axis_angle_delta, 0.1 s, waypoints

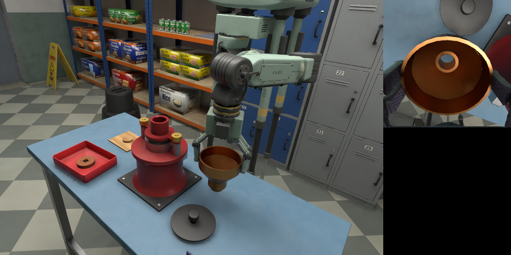R 716 277 133, 0 0 -100, 42 -91 0, 111. Camera 1177 531 512, -70 -54 -47, -63 78 5

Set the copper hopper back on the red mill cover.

position: 0.9 -4.0 11.6; rotation: 0.00 0.00 -1.00 10.6; gripper: 10.1
